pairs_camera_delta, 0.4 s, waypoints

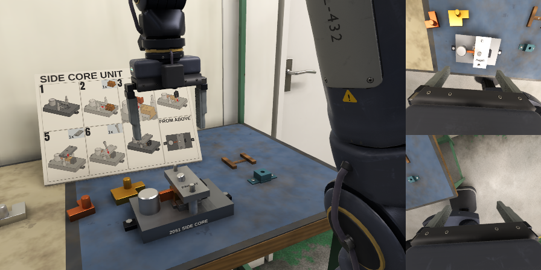R 511 -196 637, 3 94 34, 97 -11 22, 110. L -59 -15 514, 3 94 35, 90 -18 39, 110. Base. Camera 363, -3 -94 -35

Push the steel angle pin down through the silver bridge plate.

done
